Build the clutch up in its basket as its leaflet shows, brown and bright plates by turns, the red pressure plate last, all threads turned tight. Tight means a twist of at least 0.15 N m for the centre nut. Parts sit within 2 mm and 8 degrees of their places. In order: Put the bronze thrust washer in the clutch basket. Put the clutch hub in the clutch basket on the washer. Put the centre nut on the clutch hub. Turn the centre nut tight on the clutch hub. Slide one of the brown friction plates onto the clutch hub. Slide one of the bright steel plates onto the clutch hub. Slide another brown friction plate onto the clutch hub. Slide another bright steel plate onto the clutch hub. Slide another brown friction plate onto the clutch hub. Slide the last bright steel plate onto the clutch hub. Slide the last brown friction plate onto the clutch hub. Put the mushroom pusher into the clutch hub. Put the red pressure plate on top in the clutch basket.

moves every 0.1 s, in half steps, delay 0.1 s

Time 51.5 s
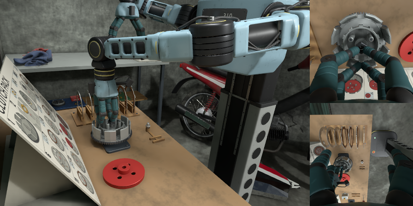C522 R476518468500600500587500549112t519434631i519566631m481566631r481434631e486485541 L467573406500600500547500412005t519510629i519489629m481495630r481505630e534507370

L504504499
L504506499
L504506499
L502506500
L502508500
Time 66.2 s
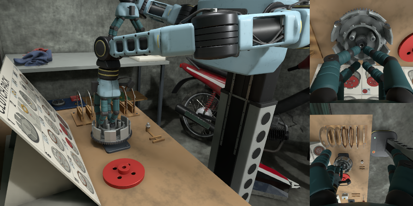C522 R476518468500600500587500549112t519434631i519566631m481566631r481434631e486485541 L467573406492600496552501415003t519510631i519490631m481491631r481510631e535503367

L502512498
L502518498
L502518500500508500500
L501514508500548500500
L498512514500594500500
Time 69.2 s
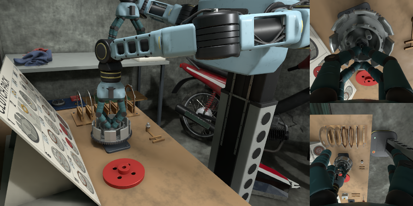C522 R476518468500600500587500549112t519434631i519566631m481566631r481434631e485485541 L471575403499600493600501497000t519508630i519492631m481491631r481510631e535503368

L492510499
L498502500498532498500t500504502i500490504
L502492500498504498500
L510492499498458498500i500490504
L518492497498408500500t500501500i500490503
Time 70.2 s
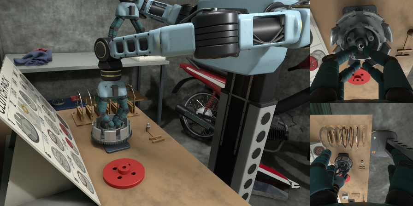C522 R476518468500600500587500549112t519434631i519566631m481566631r481434631e486485541 L474574404505600494580500561007t519510631i519487632m481491631r481510631e535503367

L517500522500336500500i500503499e502500500
L514500524500336500500
L508498525500336500500
L502498526500336500500
L496498525500336500500
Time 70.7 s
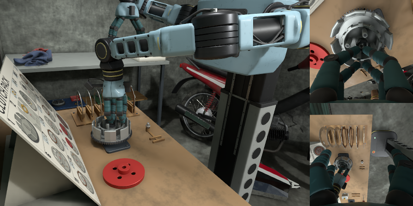C522 R476518468500600500587500549112t519434631i519566631m481566631r481434631e486485541 L476574409508600501484500599004t519510631i519490631m481491631r481510631e535503367

L489500524500336500500
L485500520500336500500
L482500515500336500500
L479498509500336500500
L476498504500336500500
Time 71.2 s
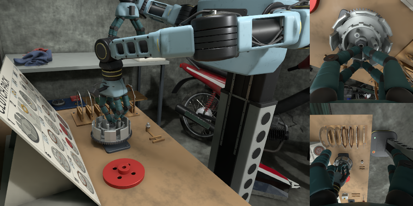C522 R476518468500600500587500549112t519434631i519566631m481566631r481434631e486485541 L472574413502600508403500523004t519510631i519490631m481491631r481510631e535504368

L476498500500338500500
L477498493500338500500
L480498489500336500500
L483498484500336500500
L485500480498336500500
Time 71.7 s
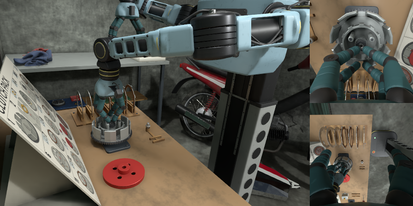C522 R476518468500600500587500549112t519434631i519566631m481566631r481434631e486485541 L468574412495600506426500433004t519510631i519490631m481491631r481510631e534503368

L491500477498336500500
L496500474498336500500
L502498471500336502500
L506498473500344502500
L507498481500384502500
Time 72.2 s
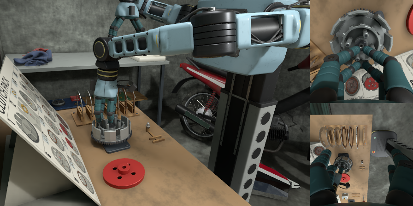C522 R476518468500600500587500549112t519434631i519566631m481566631r481434631e486485541 L466574407493600498523500403004t519510631i519490631m481491631r481510631e534502368

hold
L503498495500470500500
hold
hold
hold
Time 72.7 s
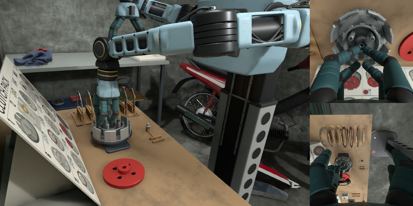C522 R476518468500600500587500549112t519434631i519566631m481566631r481434631e486485541 L467574406493600496551500414004t519510631i519490631m481491631r481510631e534502368

L504504499
L504510499
L502516500
L502516500500508502500
L499514506500548502500
L498514514500594500500
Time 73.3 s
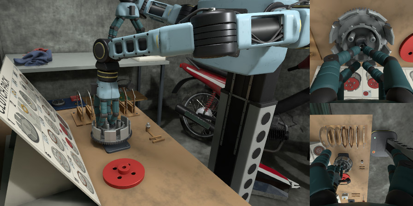C522 R476518468500600500587500549112t519434631i519566631m481566631r481434631e486485541 L467575406493600496549500413003t519510631i519490631m481491631r481510631e534503369

L499512520500632500500
L502512526500652500500
L506512525500660502500
L512512525500664502500i500499501
L517512522500664502500
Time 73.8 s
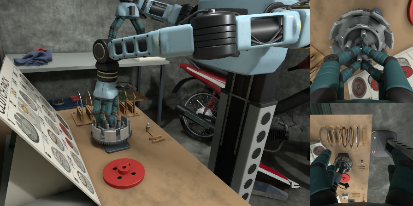C522 R476518468500600500587500549112t519434631i519566631m481566631r481434631e485485541 L466575410494600502467500406001t519509630i519491630m481491631r481510631e534504369

L521512519502664502500
L526512514502664502500t499502502i500498502
L528512510502664502500
L529512504502666500500
L530512498502666500500
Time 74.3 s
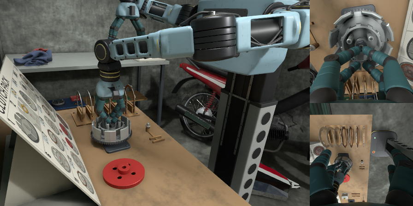C522 R476518468500600500587500549112t519434631i519566631m481566631r481434631e485485541 L471575413499600506400500494001t519509631i519491631m481491631r481510631e534504369

L529512492504666497500
L526512486504664497500i500497501
L523512480504664497500t500503501
L521512477502664498500
L514512474502664498500
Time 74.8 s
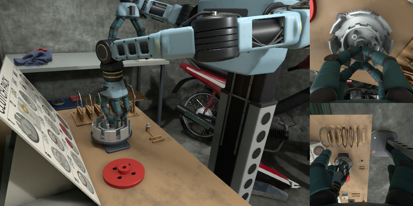C522 R476518468500600500587500549112t519434631i519566631m481566631r481434631e485485541 L475575412505600504439500579001t519508631i519491631m481491631r481510631e535504368

L510512472501666496500t499504502i500497502
L502512471499666496500
L498512470499666496500
L492512473500664498500t500505502
L488512475499664496500i500496502
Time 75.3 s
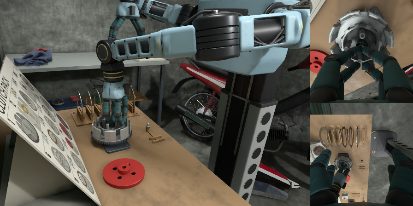C522 R476518468500600500587500549112t519434631i519566631m481566631r481434631e485485541 L475575407506600497540500592001t518508631i519491631m481491631r481510631e535503367

L483512480498664498500
L480512485498664498500
L478512489498664498500i500495502
L477512495496658499500t500505502
L483512496496618499500
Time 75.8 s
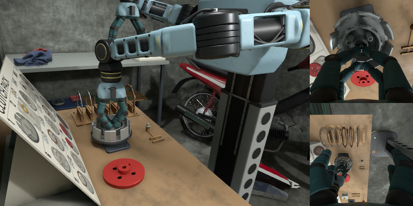C522 R476518468500600500587500549112t519434631i519566631m481566631r481434631e485485541 L471575404500600494600500509001t519509631i519492631m481491631r481510631e534503368

L490510498496572501500i500494502
L497502496
L501494496498504500500
L509492495498456500500i500494502
L518492495498406500500t499505501i500499500
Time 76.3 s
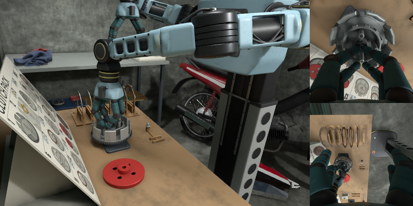C522 R476518468500600500587500549112t519434631i519566631m481566631r481434631e485485541 L469575404498600493595500470006t519511632i519489632m481491631r481510631e534502368

L526494500498368500500t500501500
L529496506498348500500i500502499
L528498510500340500500t500498499
L524498515500336500500t500497499i500502499e502500500
L521498517500336500500t500497499e502500500
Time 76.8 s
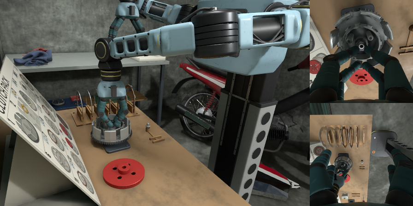C522 R476518468500600500587500549112t519434631i519566631m481566631r481434631e486485541 L474574405505600494578500562006t518512632i519489631m481491631r481510631e535503367

L517498522500336500500e498500502
L512498525500336500500i500501500
L506500525500336500500
L500500526500336500500
L496500525500336500500
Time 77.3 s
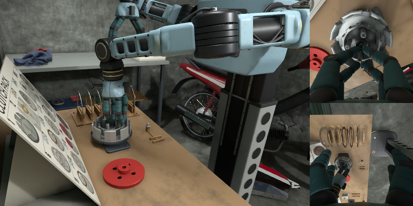C522 R476518468500600500587500549112t519434631i519566631m481566631r481434631e486485541 L476574409508600501493500600003t518510631i519490631m481491631r481510631e535503368

L491500522500336500500
L487498518500336500500
L482498515500338500500
L479498511500338500500
L477500506500336500500
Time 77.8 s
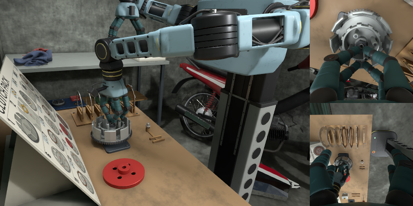C522 R476518468500600500587500549112t519434631i519566631m481566631r481434631e486485541 L472574413503600507405500532003t518510631i519490631m481491631r481510631e534503368

L476500500500336502500
L477500493500336502500
L480498487500336502500
L483498482500336502500
L487498478500336500500
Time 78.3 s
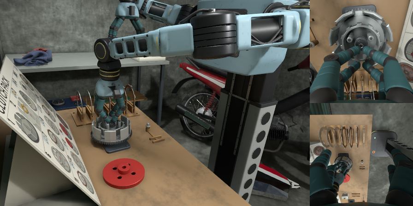C522 R476518468500600500587500549112t519434631i519566631m481566631r481434631e486485541 L468574412495600506420500440003t518510631i519490631m481491631r481510631e534503368

L490498475500336500500
L494498475500336500500
L500498474500336502500
L506498475500344502500
L509498480500384502500
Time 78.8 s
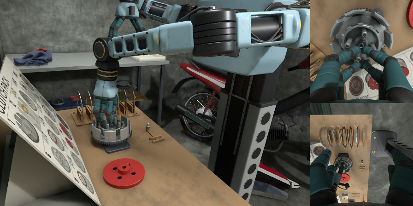C522 R476518468500600500587500549112t519434631i519566631m481566631r481434631e486485541 L466574407492600498525500403003t518510631i519490631m481491631r481510631e534502369

hold
L505500495500470500500
hold
hold
L502498500
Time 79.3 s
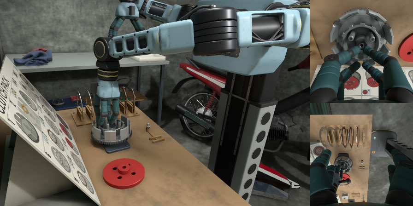C522 R476518468500600500587500549112t519434631i519566631m481566631r481434631e486485541 L467574406493600496553500415003t518510631i519490631m481491631r481510631e534501368

hold
hold
L502504500
L502510500
L502516500
L502516500500508500500
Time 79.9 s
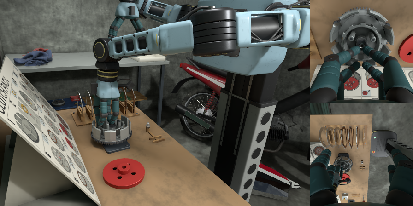C522 R476518468500600500587500549112t519434631i519566631m481566631r481434631e486485541 L466575406493600496552500415003t518510631i519491631m481491631r481510631e534502369

L501512506500546500500
L498512512500590500500
L499512520500628502500
L500512524500648502500
L506512523500656502500i500498501
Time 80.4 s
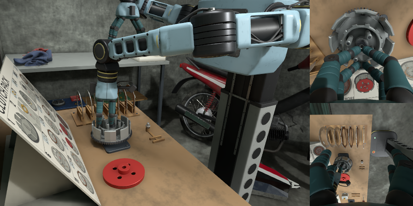C522 R476518468500600500587500549112t519434631i519566631m481566631r481434631e485485541 L466575409493600501491500400001t519509630i519492630m481491631r481510631e534503369

L509512523500658502500
L515512522500660502500t500501501
L519512519500660502500
L524512515502660502500
L526512508502660500500i500498502
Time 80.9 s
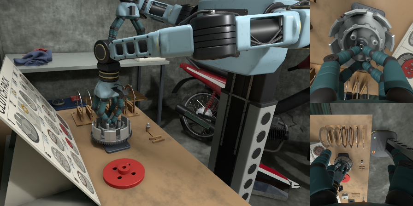C522 R476518468500600500587500549112t519434631i519566631m481566631r481434631e485485541 L468575413496600506415500448001t519509630i519491630m481491631r481510631e534504369

L529510504502660500500t499502502
L528512498502660500500
L527512492502660500500i500498502
L527512488504660499500
L524512482504660499500t499503501i500498501
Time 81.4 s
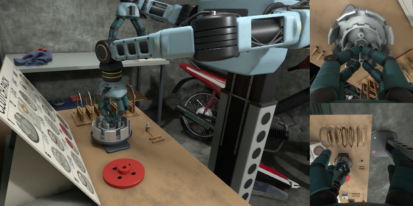C522 R477518468500600500587500549112t519434631i519566631m481566631r481434631e485485541 L474575413504600505417500556001t518508631i519491631m481491631r481510631e534504369

L521512479502660498500t499504501
L515512476502660498500
L510512474502660498500
L506512473502660498500t500504502i500497502
L500512472500660498500t501505502
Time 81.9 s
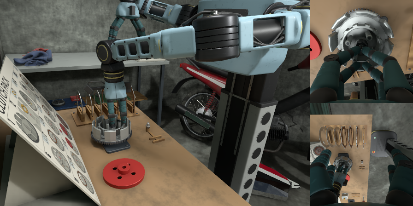C522 R477518468500600500587500549112t519434631i519566631m481566631r481434631e485485541 L476575408507600500506500600001t518508631i519491631m481491631r481510631e535504368

L494512473500660498500
L490512475497660496500
L487512478497660496500t500505502i500496502
L483512482497660496500
L480512487498660498500t500506502i500495502
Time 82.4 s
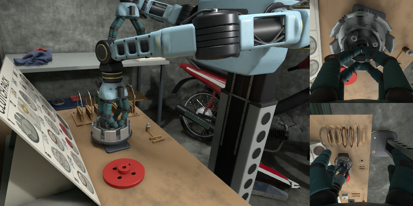C522 R476518468500600500587500549112t519434631i519566631m481566631r481434631e485485541 L473575404503600494584501554001t519509631i519492631m481491631r481510631e535503368

L480512491498652498500
L485512494498614498500t499506502
L493510497i500494502
L500500498496532499500
L504492497496506501500t499511502i500489502m500495500r500505500
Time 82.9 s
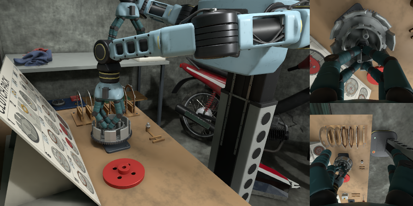C522 R476518468500600500587500549112t519434631i519566631m481566631r481434631e485485541 L470575404499600493599500488002t519509631i519491631m481491631r481510631e534503368

L510486499490462499500t499512502i500488502
L516484502484416498500t499510501i500490501
L523486507483378496500
L526488510488368498500i500495500
L519490507494396499500t500503501i500502499
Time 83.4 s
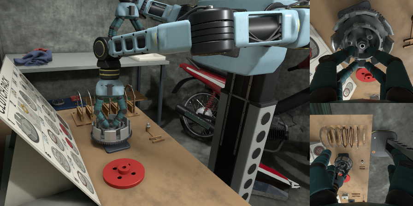C522 R476518468500600500587500549112t519434631i519566631m481566631r481434631e486485541 L472573404506599487593500536025t518521632i519480632m481486631r481515631e533501371

Lt501496499i500505499
L506498499t501494499i500505499
Lt501495499
hold
Li500501500
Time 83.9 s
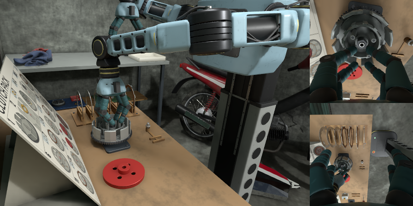C522 R476518468500600500587500549112t519434631i519566631m481566631r481434631e486485541 L474572405509599488580500560015t519515631i519484631m481486631r481515631e533502372

R504500499t500506500i500494500m500494500r500506500 L502500500500504500500t500499500i500501500
R504510499t500512500i500488500m500488500r500512500 L500500498498528500500
R504522499t500512500i500488500m500488500r500512500 L497504496498550500500
R506532501t500511500i500489500m500489500r500511500 L497510496498550500500
R507536503t500511500i500489500m500489500r500511500 L498516498
R507536503t500511500i500489500m500489500r500511500 L500518500
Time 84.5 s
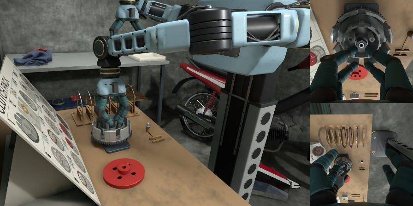C522 R476521468500600500587500549086t519449631i519552631m481552631r481448631e486486542 L473573404507599485591500542013t519515631i519485631m481486631r481515631e533502372

R506538501t500511500i500489500m500489500r500511500 L502514500t500494500i500505500m500506500r500494500
R506538501t500511500i500489500m500489500r500511500
R506538501t500511500i500489500m500489500r500511500 L504504499t500494500i500505500m500506500r500494500
R506538501t500512500i500489500m500489500r500511500 Lt500494500i500505500m500506500r500494500
R504538501t500512500i500488500m500488500r500512500 L502504498t500499500i500501500m500503500r500496500
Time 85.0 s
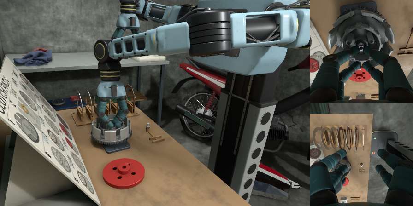C522 R477529469500600500587500549049t519469631i519534632m481534632r481466632e487488543 L473575404506599485592500539004t519509632i519489632m481492631r481508631e533502372

R504538501t500513499i500488499m500488499r500512499 L502510498t500490495i500515493m500513493r500487493
R504538501t500513499i500487499m500487499r500513499 L502514498500500500500t500482489i500528483m500525483r500475483
R504538501t500506500i500487500m500487500r500513500 L502514498t500475484i500536475m500533475r500467475
R504538501t500505500i500495500m500495500r500505500
R504538501i500495500m500495500r500505500 Lr500469477
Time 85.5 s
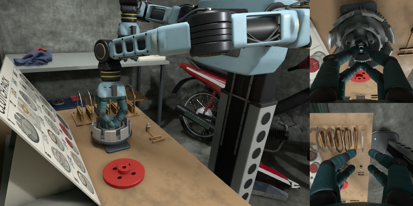C522 R478536469500600500587500549018t519484631i519518631m481518631r481482631e487491544 L473575404505599486592501539004t519510631i519489631m481495630r481505630e533503372

R504538501t500504499i500495498m500495498r500505498
R504538501t500508497i500486495m500486495r500514495
R504538501t500502500i500496499m500496499r500504499
R502538500t500505498i500492497m500492497r500508497
R502538502t500495502i500506503m500506503r500495503
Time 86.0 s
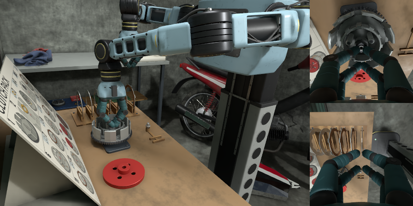C522 R478544470500600500587500549002t519490630i519508629m481508629r481492629e488493545 L473575404505599486592501538004t519510631i519489631m481495630r481505630e533503372

R502538500
R504538501
R504538501i500503501r500497501
R504538501m500501500
R504538501
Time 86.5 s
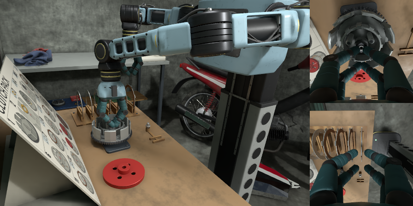C522 R479552470500600500587500549012t519486631i519514631m481514631r481487631e489495546 L473575404505599486592501538004t519510631i519490631m481495630r481505630e533503372

R504536499
R504526499
hold
hold
hold
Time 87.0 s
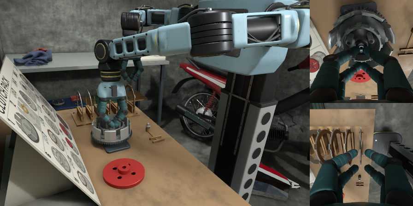C522 R479556470500600500587500549012t519486631i519514631m481514631r481486631e489496546 L473575404505599486592501538004t519510631i519490631m481495630r481505630e533503372

R500500500
hold
L502514498500502498500
L500514498500510498500
L500512498498518498500
L500512498498522498500
L500512498498524498500
